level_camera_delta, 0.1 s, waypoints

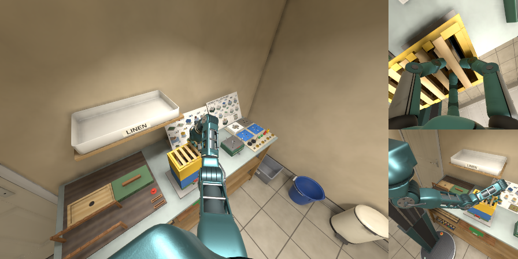R 28 621 532, 7 100 7, 90 -4 -42, 28, tips 0 -24 153, 20 11 152, -18 10 151. Base. Head 55 42. Camera 1741, 0 67 74, 100 0 0

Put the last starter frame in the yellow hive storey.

R500494498500500500507t500501500i501501500m491505503 B500500500 E496500
